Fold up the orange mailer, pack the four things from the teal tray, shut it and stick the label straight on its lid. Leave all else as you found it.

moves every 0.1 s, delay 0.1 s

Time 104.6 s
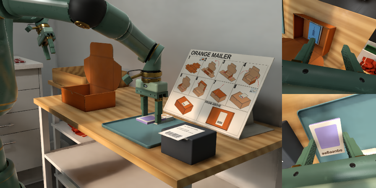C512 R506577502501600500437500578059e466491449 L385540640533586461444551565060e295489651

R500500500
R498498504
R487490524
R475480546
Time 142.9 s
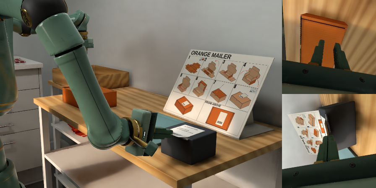C512 R518574459572525565481597483000e448494424 L423550637500600500577500564022e352504647

R492461506500500500500
R488456516
R483467535
R480483553
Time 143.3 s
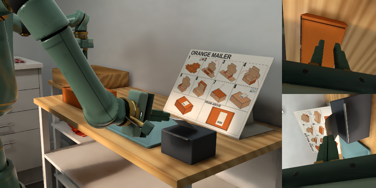C512 R515560462572526564481597483000e439483417 L423550637500600500577500564022e352504647

R478494561
R477497562
R476498562
R477498562500500500500
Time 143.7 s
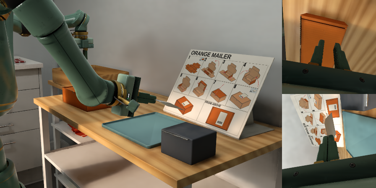C512 R507555482572526564481597483000e439482416 L423550637500600500577500564022e352504647

R477497562
R477498561
R477498561e530522529
R477498561
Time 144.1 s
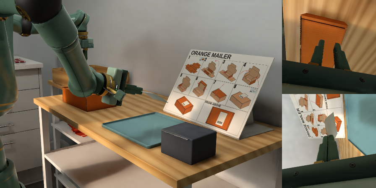C512 R496554511572525564481597483000e448490423 L423550637500600500577500564022e352504647

R477497561
R475499561499501500500
R471500559e525530554
R467502556e519532557
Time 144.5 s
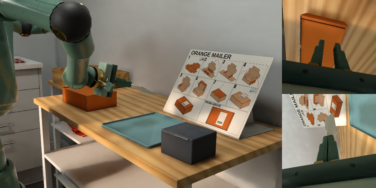C512 R485553536573525564481597483000e460501441 L423550637500600500577500564022e352504647

R464503553e510535556
R461504552e502539557
R460505551e495539558
R459505551e488538559
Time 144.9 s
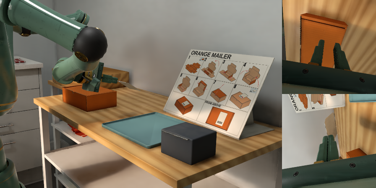C512 R470554559573526563481597482000e465515465 L423550637500600500577500564022e352504646

R460504551e481535558
R459505551500501500500e475532558
R459505551e471527557
R459504551e468521555
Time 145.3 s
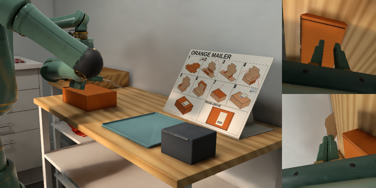C512 R452557580574526562481597483000e457531490 L423550637500600500577500564022e352504647

R461505549e467515550
R464504545e467510546
R473503534e475505534
R482502523e483501522
